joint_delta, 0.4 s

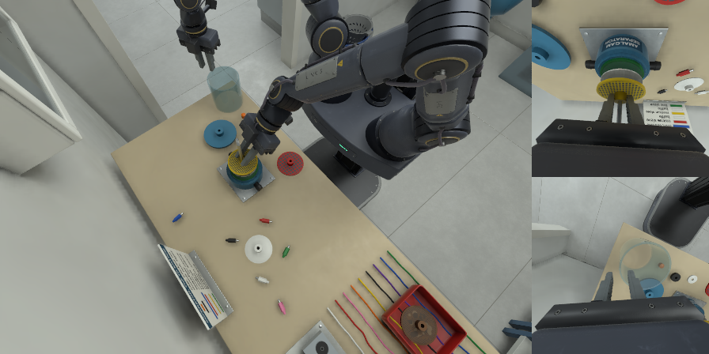R joints 32 10 10 103 -23 61 -41, 379 -403 152, 0 0 -100, -48 88 0, 26. L joints -39 45 6 108 -87 40 107, 481 -75 112, 64 -6 -76, 10 100 0, 21. Torso joints 516. Base. Camera 619 238 746, -22 -33 -92, -79 62 -3

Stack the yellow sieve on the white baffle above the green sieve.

L500500500499501500498519
